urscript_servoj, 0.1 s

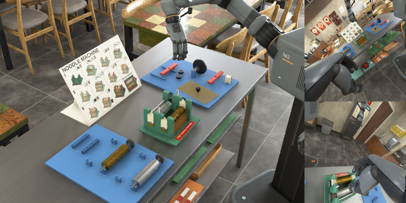R joints 124 110 -106 106 139 -80 -51, 467 -359 344, 0 -1 -100, 33 94 -1, 31, tips 17 23 123, 26 70 125, 6 70 125, -15 70 121. L joints 48 109 -29 104 142 -81 -50, 469 360 342, -1 0 -100, -34 94 0, 41, tips 16 -18 124, 26 -75 125, 6 -76 124, -15 -75 121. Torso joints 641. Base. Camera 1377 822 1172, -44 -68 -59, -84 55 0
servoj([2.1603, 1.9125, -1.8473, 1.8449, 2.4272, -1.3930, -0.8958]) # right
rq_move(174) # right
set_thumb([0.017, 0.023, 0.123]) # right
set_index([0.026, 0.070, 0.125]) # right
set_middle([0.006, 0.070, 0.125]) # right
set_ring([-0.015, 0.070, 0.121]) # right
servoj([0.8440, 1.8958, -0.4989, 1.8078, 2.4725, -1.4077, -0.8705]) # left
rq_move(145) # left
set_thumb([0.016, -0.018, 0.124]) # left
set_index([0.026, -0.075, 0.125]) # left
set_middle([0.006, -0.076, 0.124]) # left
set_ring([-0.015, -0.075, 0.121]) # left
set_torso([0.641])
set_base([0.000, 0.000, 0.0000])

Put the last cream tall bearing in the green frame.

servoj([2.1598, 1.9157, -1.8468, 1.8451, 2.4271, -1.3942, -0.8979]) # right
set_index([0.026, 0.071, 0.124]) # right
servoj([0.8450, 1.8952, -0.4980, 1.8098, 2.4712, -1.4076, -0.8684]) # left
set_thumb([0.017, -0.018, 0.124]) # left
set_base([0.000, 0.000, -0.0758])
